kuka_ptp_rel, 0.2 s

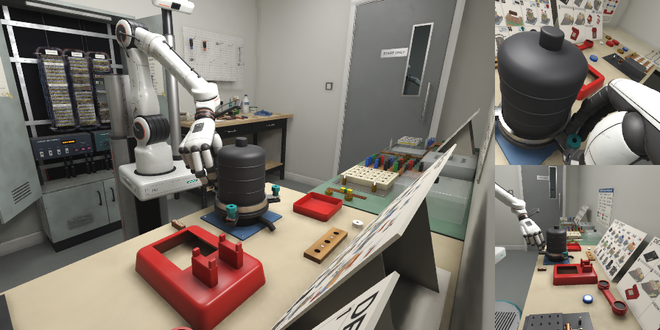R joints -19 -15 142 -65 48 104, 488 36 92, 20 15 -97, 56 -83 -1, 21, tips 22 45 176, 34 87 179, 9 88 178, -13 57 87, -31 56 78. Torso joints 465. Base. Camera 1122 -361 361, -74 61 -29, 63 77 1

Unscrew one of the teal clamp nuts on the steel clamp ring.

PTP_REL {A1 -3.71, A2 4.29, A3 -3.82, A4 -1.50, A5 10.73, A6 7.45}
GRIP(24.4)
SET_thumb({thumb_x 0.2, thumb_y -3.5, thumb_z 0.2})
SET_index({index_x 0.3, index_y 2.4, index_z 0.3})
SET_middle({middle_x 0.3, middle_y 3.1, middle_z 0.2})
